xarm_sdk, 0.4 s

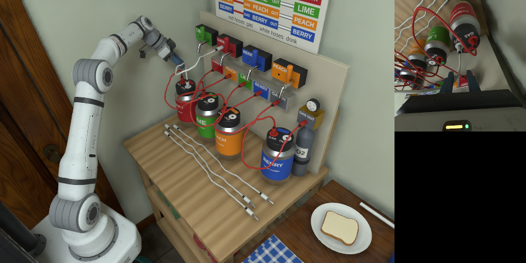R 771 125 350, 40 -43 -81, 73 69 -1, 30. Base. Camera -83 -614 966, 57 47 -67, 56 -82 -9
arm.set_servo_cartesian([771.5, 125.5, 350.1, -179.2, 35.9, 133.8])
arm.set_gripper_position(235)
base.move(0.0, 0.0, 0.0)

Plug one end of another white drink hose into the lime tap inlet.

arm.set_servo_cartesian([707.7, 134.3, 447.0, -167.3, 41.5, 158.2])
arm.set_gripper_position(204)
